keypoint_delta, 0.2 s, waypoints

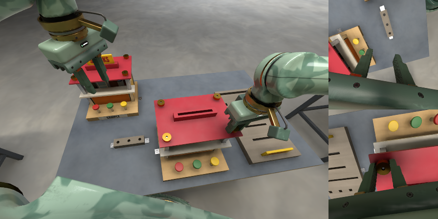R 225 359 194, 0 100 0, -97 0 -23, 27. L -179 228 260, 0 100 0, -40 0 -92, 42. Base. Camera 584, 0 80 60, 100 0 0

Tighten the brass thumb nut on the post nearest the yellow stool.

R500501500486501484514501514 L500500500 B500500500
